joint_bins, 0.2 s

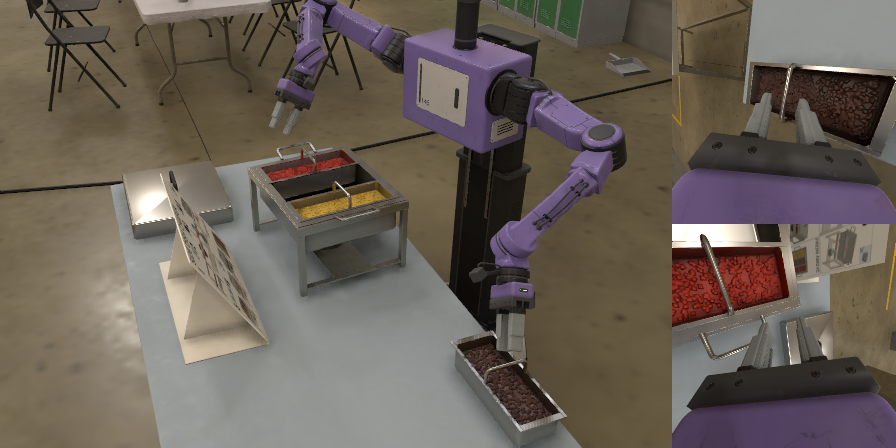R joints 137 57 52 122 64 67 -32, 538 -195 294, 58 11 -81, 81 -19 56, 36. L joints 98 82 62 82 37 52 -13, 552 666 121, 49 49 -73, -20 -74 -64, 36. Torso joints 734. Base. Camera 1472 1359 1092, -50 -69 -52, -81 59 -2

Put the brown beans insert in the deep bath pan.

120 133 120 111 122 114 118 96 128 128 128 128 128 128 128 96 128 128 128 128
